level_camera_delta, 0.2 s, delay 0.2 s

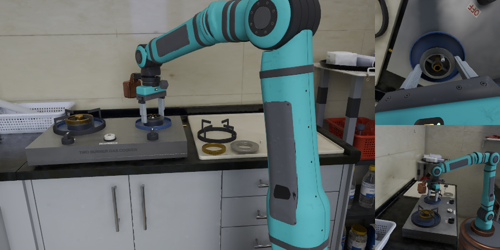R -134 301 1060, 0 100 0, -62 0 -78, 81. Camera 402, 0 30 95, 100 2 0

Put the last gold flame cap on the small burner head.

R500496500500500500515
